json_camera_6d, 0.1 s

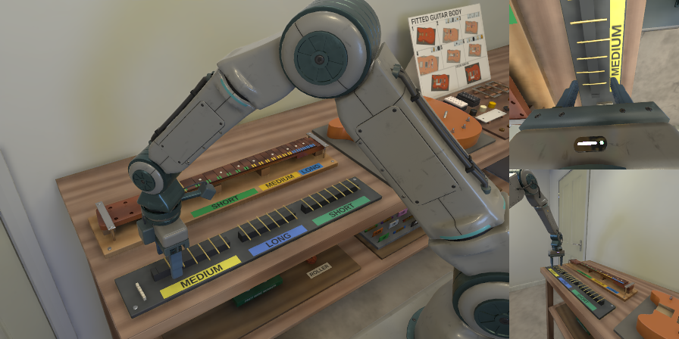R -168 176 800, -3 80 60, 54 51 -66, 60. Base. Camera 650, 3 -81 -59
{"arm": {"position": [-0.168, 0.176, 0.800], "rotation": [0.839, -0.303, 0.452, 0.543, 0.513, -0.664], "gripper": 0.060}, "base": [0.000, 0.000, 0.000]}

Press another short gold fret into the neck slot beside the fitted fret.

{"arm": {"position": [-0.168, 0.184, 0.805], "rotation": [0.838, -0.303, 0.454, 0.544, 0.514, -0.663], "gripper": 0.060}, "base": [0.000, 0.000, -0.001]}
